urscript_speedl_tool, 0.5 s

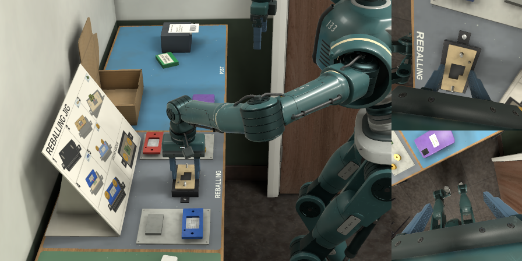R 163 824 1691, 0 100 0, 23 0 97, 110. L -69 1043 1311, 0 100 0, -100 0 6, 51. Base. Camera 1929, -2 57 82, 100 4 0

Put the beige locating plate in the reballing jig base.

speedl(in_tool([0.000, 0.000, 0.000, 0.00, 0.00, 0.00]), a=5) # right
rq_move(0) # right
speedl(in_tool([0.000, 0.000, 0.006, -0.01, 0.00, 0.00]), a=5) # left
rq_move(102) # left
set_base([0.000, 0.000, 0.000])
